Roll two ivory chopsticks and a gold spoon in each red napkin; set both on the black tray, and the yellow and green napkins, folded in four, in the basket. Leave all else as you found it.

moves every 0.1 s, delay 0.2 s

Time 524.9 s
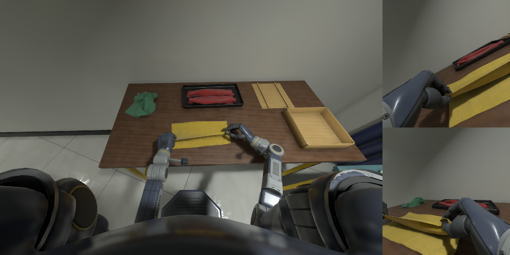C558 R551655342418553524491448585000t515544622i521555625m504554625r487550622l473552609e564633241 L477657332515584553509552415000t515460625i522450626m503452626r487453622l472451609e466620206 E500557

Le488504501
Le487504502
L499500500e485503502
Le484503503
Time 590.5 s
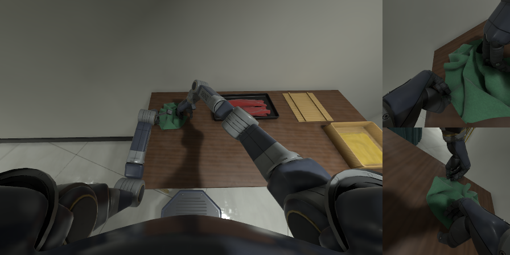C558 R493665374518598490403519514043t515518624i521575625m504577625r487576622l472578610e543592312 L449666367503600503531501405000t515458622i521444624m504442624r488445621l472443610e445631264 E500557

R514503492500507499500
R515503491500507499500m501499501
R516503490500508499500
R517502490500508499500m500499501
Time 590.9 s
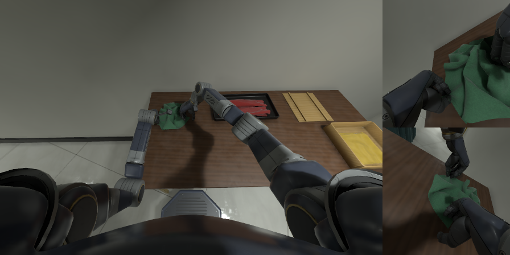C558 R498664372517598489404519522044t515518624i521575625m504578626r487576622l472578610e553597310 L449666367503600503531501405000t515458622i521444624m504442624r488445621l472443610e445631264 E500557

R517502490500509499500
R517502490500509499500m500499500
R516502490500509499500
R516502491499508499500
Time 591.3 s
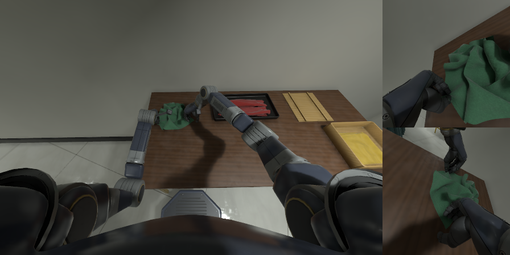C558 R504664369516598489408519534043t515518624i521575625m504576626r487576622l472578610e563603305 L448666367503600503531501405000t515458622i521444624m504442624r488445621l472443610e445631264 E500557

R515502492499508499500m499500500
R514502492500508499500
R513502492500507499500
R512501493500506499500
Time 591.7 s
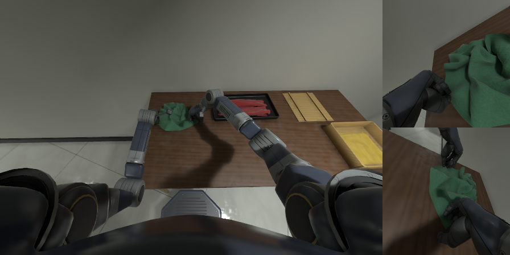C558 R510665366515598487413519545042t515518624i521575625m504575625r487576622l472578610e570608300 L448666367503600502531501405000t515458622i521444624m504442624r488445621l472443610e445631264 E500557

R510501494500505499500
R507501495500504500500
R505501496m500501501
R504501497499501499500
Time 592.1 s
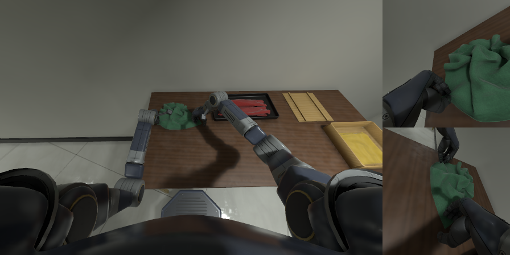C558 R515665363514598487417519553042t515518624i521575625m504575625r487576622l472578610e574611295 L448666367503600502531501405000t515458622i521444624m504442624r488445621l472443610e445631264 E500557

R502501498499501499500
R501502498
hold
hold
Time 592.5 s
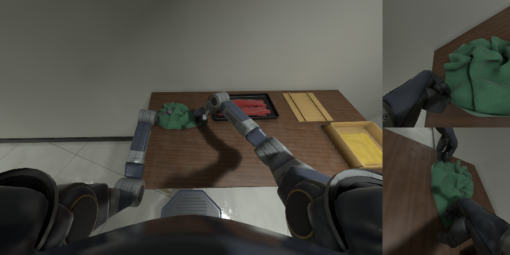C558 R516665363514598486419519555042t515518624i521575625m504575625r487576622l472578610e575612294 L448666367503600503531501405000t515458622i521444624m504442624r488445621l472443610e445631264 E500557

Rm501502500
R501500498500501500500e502497502
R500498498500502500500
R500494499500503501500
R500490500501505501500m500499500
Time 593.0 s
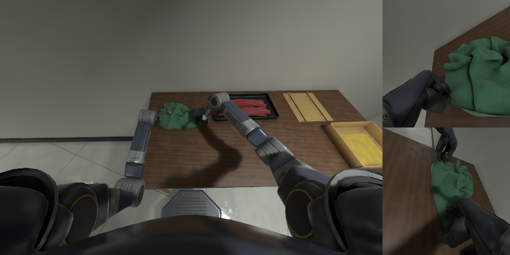C558 R516665362513598486419519556043t515518624i521575625m505576625r487576622l472578610e575612294 L448667367503600502531501405000t515458622i521444624m504442624r488445621l472443610e445631264 E500557

R500488500501507502500m499499500
R499490500501507502500
R499493500502508501500
R499495500502509501500
